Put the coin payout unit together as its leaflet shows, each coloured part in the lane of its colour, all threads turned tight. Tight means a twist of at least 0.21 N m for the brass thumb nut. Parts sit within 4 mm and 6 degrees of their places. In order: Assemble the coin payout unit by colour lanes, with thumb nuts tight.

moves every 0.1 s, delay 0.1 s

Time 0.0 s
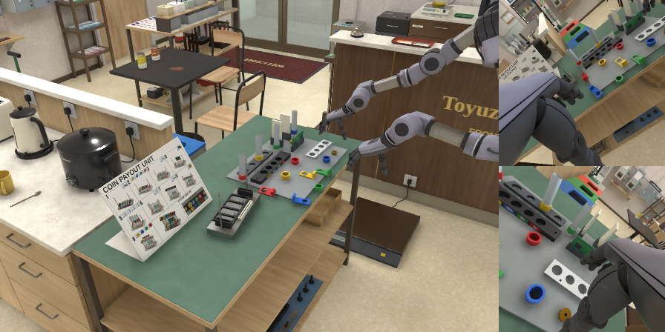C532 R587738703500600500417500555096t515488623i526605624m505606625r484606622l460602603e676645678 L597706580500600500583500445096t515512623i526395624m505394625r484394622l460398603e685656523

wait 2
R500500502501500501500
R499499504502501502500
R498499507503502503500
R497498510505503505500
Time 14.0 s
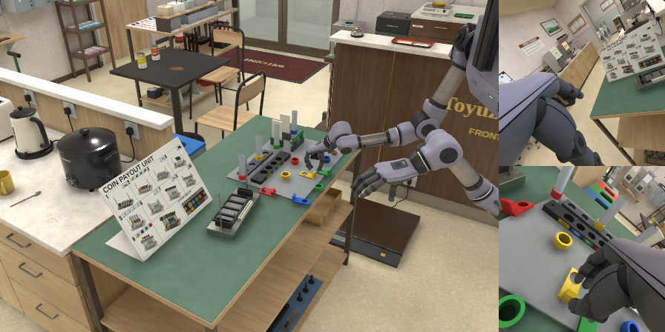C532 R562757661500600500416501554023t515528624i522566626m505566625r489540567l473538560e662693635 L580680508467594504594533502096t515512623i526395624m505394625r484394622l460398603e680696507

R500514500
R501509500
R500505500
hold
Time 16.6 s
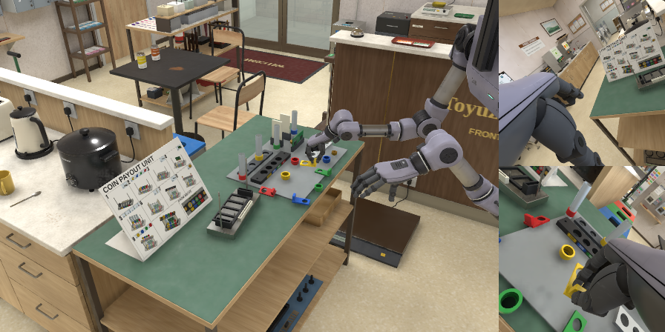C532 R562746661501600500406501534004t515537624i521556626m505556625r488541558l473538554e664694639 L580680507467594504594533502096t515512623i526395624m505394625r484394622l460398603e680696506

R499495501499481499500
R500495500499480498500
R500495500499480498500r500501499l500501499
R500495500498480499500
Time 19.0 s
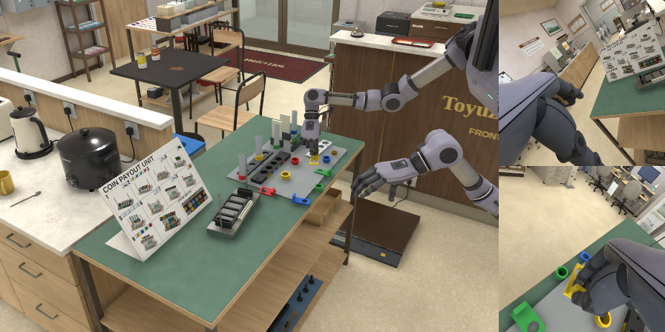C532 R562735661511599506481508402004t515537624i521556626m505556625r488543556l472540551e633673657 L580680508466594504594534502096t515512623i526395624m505394625r484394622l460398603e680696507

R500496499500481498500
R500496499500483498500
R500496500500486499500t505528487i499482492
R500497500500491499500
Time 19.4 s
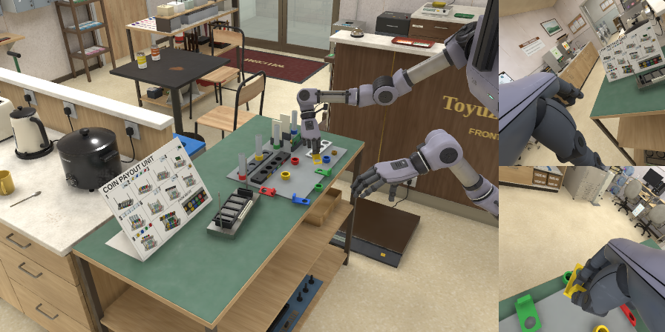C532 R562733661511599508507507401004t515537624i521556626m505556625r488543556l472540551e624664655 L580680507466594504594534502096t515512623i526395624m505394625r484394622l460398603e680696507

R500499500
hold
hold
hold
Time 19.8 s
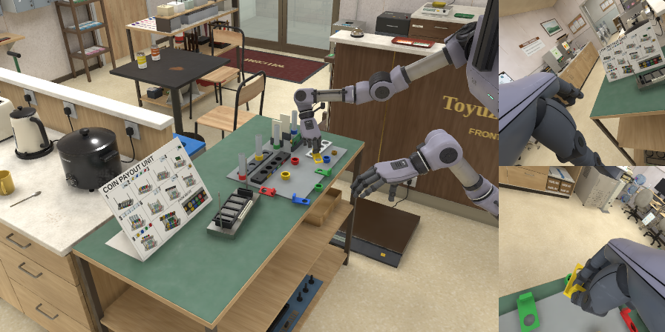C532 R562732661511599509515507401004t515537624i521556626m505556625r488543556l472540551e621660654 L580680508466594504594533502096t515512623i526395624m505394625r484394622l460398603e680696507

hold
hold
R499500501
hold
hold
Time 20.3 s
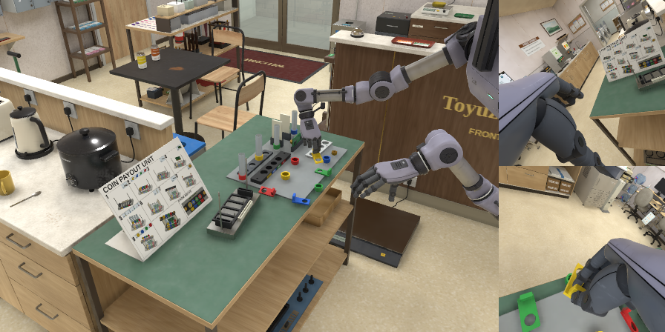C532 R562732661511599509515507401004t515537624i521556626m505556625r488543556l472540551e620660654 L580680507467594504594533502096t515512623i526395624m505394625r484394622l460398603e680696506

hold
R509501509498503500500
R518500519497506500500
R525501526497508499500
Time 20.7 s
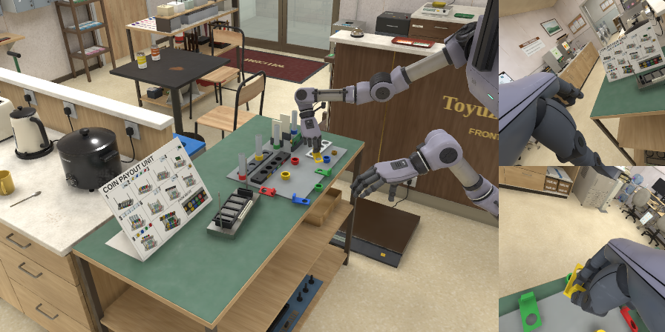C532 R564732663511599507512506401004t515537624i521556626m505556625r488543556l472540551e622661655 L580680507466594504594534502096t515512623i526395624m505394625r484394622l460398603e681696506

R523500524497508499500
R514500515497505500500
hold
hold
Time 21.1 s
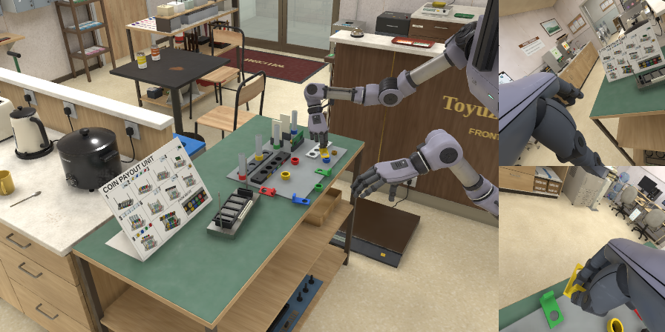C532 R571732671512599503504502400004t515537624i521556626m505556625r488543556l472540551e633670664 L581680508467594504594533502096t515512623i526395624m505394625r484394622l460398603e680696506

hold
hold
B501497504
B502493512
B503487521
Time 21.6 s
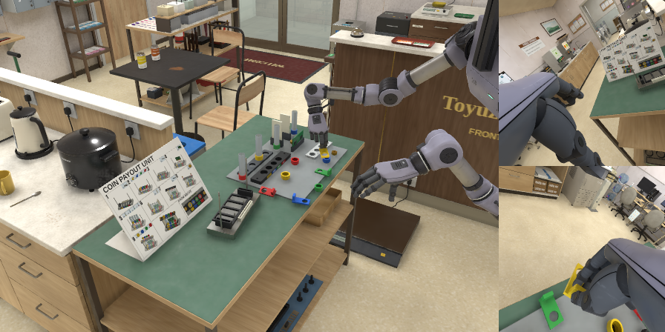C532 R571732670512599502504502400004t515537624i521556626m505556625r488543556l472540551e633671664 L581680507467594504594533502096t515512623i526395624m505394625r484394622l460398603e681696507

B504482530
B506476539
B508472547
B509467555
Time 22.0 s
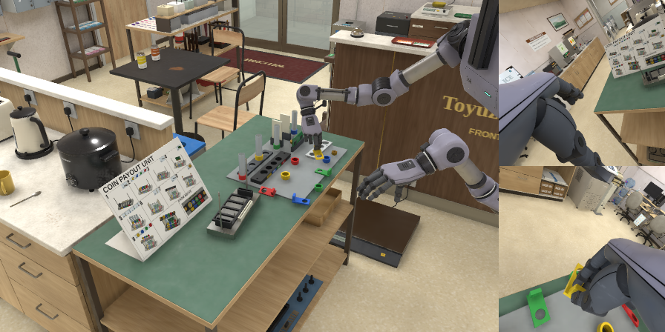C532 R563732667512599503512502401004t515537624i521556626m505556625r488543556l472540551e625670666 L585680505466594501594533509096t515512623i526395624m505394625r484394622l460398603e685696512

B510464561
B512459568
R500499501 B513456574
B514454577
